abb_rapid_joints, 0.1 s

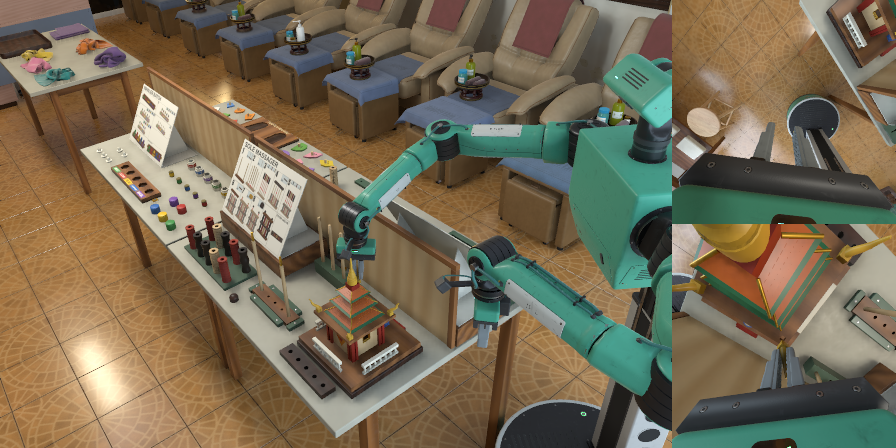R joints 84 28 -103 68 -89 73 141, 720 -207 1025, 0 -1 -100, 98 -19 0, 8. L joints 102 62 -92 122 99 -94 44, 481 287 1242, 1 -1 -100, -27 -96 1, 26. Torso joints 820. Base. Camera 764 1170 2166, 1 -82 -57, -100 4 -7
T_ROB_R: MoveAbsJ [84.5,27.9,-103.4,67.8,-89.1,73.2,141.1], vmax, fine, tool0;
T_ROB_R: g_MoveTo 8.4;
T_ROB_L: MoveAbsJ [101.7,62.4,-91.8,121.6,98.8,-93.7,43.6], vmax, fine, tool0;
T_ROB_L: g_MoveTo 26.4;
Set_torso [820.4];
Set_base [0.0,0.0,0.0];

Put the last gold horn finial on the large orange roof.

T_ROB_R: MoveAbsJ [84.6,28.0,-103.4,67.8,-89.0,73.4,141.0], vmax, fine, tool0;
T_ROB_R: g_MoveTo 0.4;
T_ROB_L: MoveAbsJ [105.2,69.2,-91.6,122.4,101.3,-97.7,37.3], vmax, fine, tool0;
Set_torso [819.5];
